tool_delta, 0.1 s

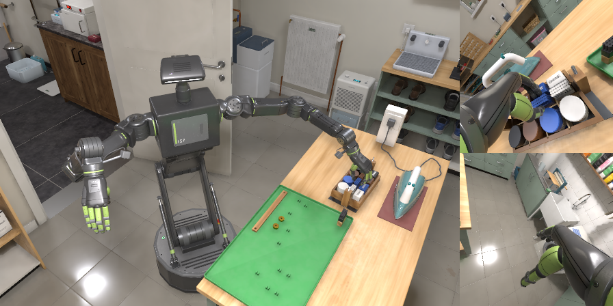R -393 906 774, 0 100 0, 20 0 -98, 96, tips 15 -12 123, 21 106 124, 4 106 125, -13 107 122, -28 104 102. L 595 1168 1208, 3 100 2, -78 2 62, 25, tips 15 -27 124, 24 -66 125, 6 -67 125, -10 -40 64, -22 -40 58. Base. Camera 1256, 0 64 77, 100 0 0

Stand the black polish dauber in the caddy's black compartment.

R500500500t500500500 L500499498500500500504t500503500i500497500m500497500r500500501l500500501 B500500500
